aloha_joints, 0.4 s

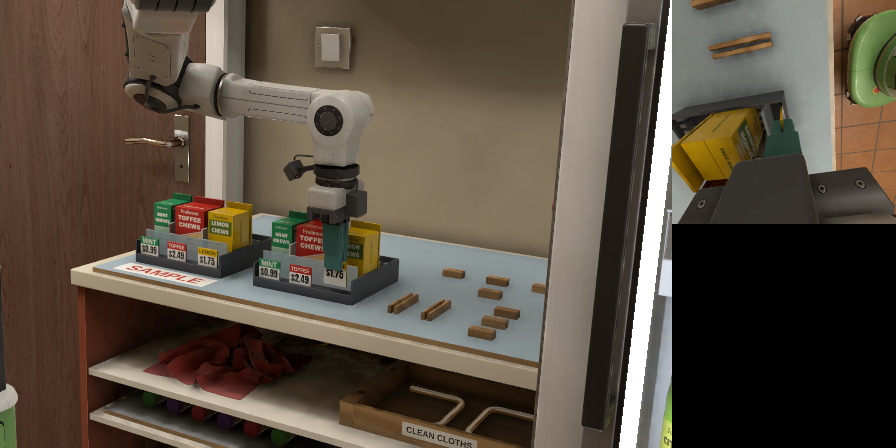R joints -49 67 112 126 -55 -87 8, 600 -98 75, 5 0 -100, -100 0 -5, 2. Torso joints 559. Base. Camera -579 -746 436, 85 47 -22, 49 -87 4
[-0.854, 1.164, 1.960, 2.192, -0.965, -1.513, 0.133, 0.02, 0.559, 0.000, 0.000, 0.000]

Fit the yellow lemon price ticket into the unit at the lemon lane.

[-0.854, 1.160, 1.965, 2.183, -0.960, -1.506, 0.137, 0.00, 0.559, 0.000, 0.000, 0.000]
